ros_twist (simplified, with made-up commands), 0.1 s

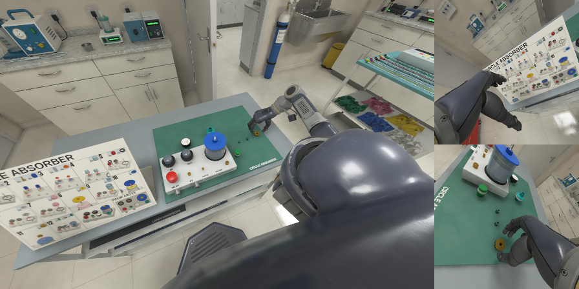R 432 -488 48, 0 0 -100, 50 86 0, 44, tips 15 17 124, 24 76 125, 6 76 125, -10 40 66, -21 39 59. L 319 369 310, 0 0 -100, -100 0 0, 96, tips 15 12 123, 21 -106 124, 4 -106 125, -13 -107 122, -28 -104 102. Base. Head -30 54. Camera 96 -38 629, 51 -30 -81, -50 -86 0

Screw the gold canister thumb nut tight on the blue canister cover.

right_twist: {linear: {x: 0.004, y: -0.005, z: -0.006}, angular: {x: 0.00, y: 0.00, z: 0.00}}
right_gripper: {position: 0.044}
right_thumb: {thumb_x: 0.000, thumb_y: 0.000, thumb_z: 0.000}
right_index: {index_x: 0.000, index_y: 0.000, index_z: 0.000}
right_middle: {middle_x: 0.000, middle_y: 0.000, middle_z: 0.000}
right_ring: {ring_x: 0.000, ring_y: 0.000, ring_z: 0.000}
right_little: {little_x: 0.000, little_y: 0.000, little_z: 0.000}
left_twist: {linear: {x: 0.000, y: 0.000, z: 0.000}, angular: {x: 0.00, y: 0.00, z: 0.00}}
left_gripper: {position: 0.096}
left_thumb: {thumb_x: 0.000, thumb_y: 0.000, thumb_z: 0.000}
left_index: {index_x: 0.000, index_y: 0.000, index_z: 0.000}
left_middle: {middle_x: 0.000, middle_y: 0.000, middle_z: 0.000}
left_ring: {ring_x: 0.000, ring_y: 0.000, ring_z: 0.000}
left_little: {little_x: 0.000, little_y: 0.000, little_z: 0.000}
cmd_vel: {linear: {x: 0.000, y: 0.000}, angular: {z: 0.00}}
head: {pan: 0.00, tilt: 0.00}
